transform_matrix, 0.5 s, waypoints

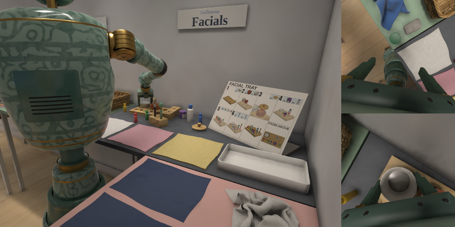R 600 -408 44, 31 0 -95, -1 -100 0, 79. L 344 59 227, 0 0 -100, 0 -100 0, 110. Base. Camera -855 -193 448, 91 -26 -31, -27 -96 1
right matrix: 0.951 -0.006 0.308 0.600 -0.005 -1.000 -0.005 -0.408 0.308 0.003 -0.951 0.044; gripper: 0.079
left matrix: 1.000 0.001 -0.001 0.344 0.001 -1.000 0.001 0.059 -0.001 -0.001 -1.000 0.227; gripper: 0.110
base: 0.000 0.000 0.000

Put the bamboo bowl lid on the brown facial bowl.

right matrix: 0.951 -0.006 0.309 0.600 -0.005 -1.000 -0.005 -0.408 0.309 0.003 -0.951 0.044; gripper: 0.092
left matrix: 1.000 0.001 -0.001 0.344 0.001 -1.000 -0.001 0.059 -0.001 0.001 -1.000 0.227
base: 0.000 0.000 0.001
